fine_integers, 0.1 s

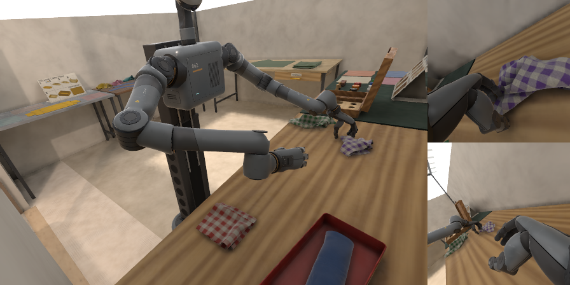R 525 -67 964, -39 82 -42, 90 44 0, 36, tips 17 20 123, 26 73 124, 6 73 124, -15 73 121. L 628 438 818, 1 -1 -100, -89 -45 0, 47, tips 16 -15 124, 26 -78 125, 6 -78 125, -15 -79 121. Base. Camera 749 -716 1379, -58 66 -47, 78 61 -11
52491,-6669,96447,-11009,-17616,-7095,3650,1699,2027,12327,2593,7324,12450,560,7329,12420,-1492,7311,12114,62788,43790,81780,26719,-16515,140,4715,1640,-1466,12362,2639,-7820,12489,560,-7842,12457,-1543,-7864,12062,0,0,0

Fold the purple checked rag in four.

52486,-6666,96445,-11007,-17615,-7095,3666,1707,2010,12328,2584,7329,12447,560,7336,12417,-1509,7301,12116,62800,43792,81371,26719,-16526,143,4708,1650,-1435,12358,2646,-7798,12488,560,-7907,12465,-1497,-7875,12057,0,0,0
